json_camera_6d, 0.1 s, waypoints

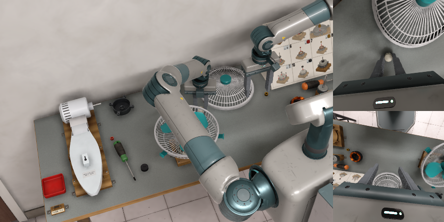R 350 -79 1707, 8 65 76, -95 27 -13, 75. L 150 -9 1929, 8 64 77, 99 3 -12, 29. Base. Camera 1502, -8 -64 -76
{"right": {"position": [0.350, -0.079, 1.707], "rotation": [0.295, 0.711, -0.639, -0.952, 0.274, -0.135], "gripper": 0.075}, "left": {"position": [0.150, -0.009, 1.929], "rotation": [0.101, -0.769, 0.632, 0.992, 0.029, -0.123], "gripper": 0.029}, "base": [0.000, 0.000, 0.000]}

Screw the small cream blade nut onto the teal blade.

{"right": {"position": [0.350, -0.079, 1.706], "rotation": [0.295, 0.712, -0.638, -0.952, 0.274, -0.134], "gripper": 0.075}, "left": {"position": [0.148, -0.031, 1.904], "rotation": [0.107, -0.763, 0.638, 0.991, 0.033, -0.127], "gripper": 0.000}, "base": [0.000, 0.000, 0.000]}
